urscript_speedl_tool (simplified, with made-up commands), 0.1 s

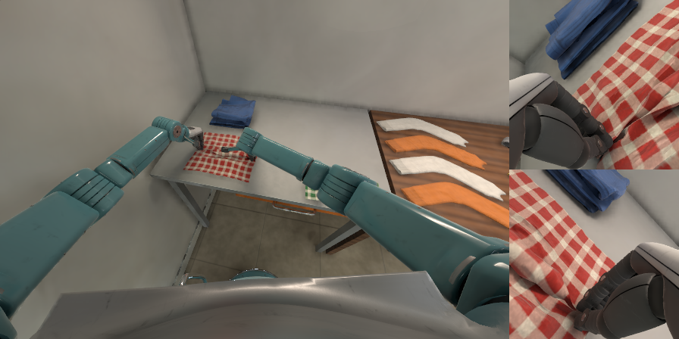R -9 557 466, 0 100 0, 19 0 98, 0, tips 16 38 125, 21 52 126, 7 53 126. L -243 558 521, 0 100 0, -19 0 -98, 0, tips 13 -47 122, 21 -47 124, 4 -48 124. Base. Head -3 54. Camera 1395, 0 81 58, 100 0 0

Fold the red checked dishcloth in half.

right: speedl(in_tool([-0.003, 0.001, -0.064, 0.00, 0.00, 0.00]), a=5)
right: rq_move(255)
right: set_thumb([0.000, 0.000, 0.000])
right: set_index([0.000, 0.000, 0.000])
right: set_middle([0.000, 0.000, 0.000])
left: speedl(in_tool([0.003, 0.000, -0.063, 0.00, 0.00, 0.00]), a=5)
left: rq_move(255)
left: set_thumb([0.000, 0.000, 0.000])
left: set_index([0.000, 0.000, 0.000])
left: set_middle([0.000, 0.000, 0.000])
set_base([0.000, 0.000, 0.00])
set_head([0.00, 0.00])
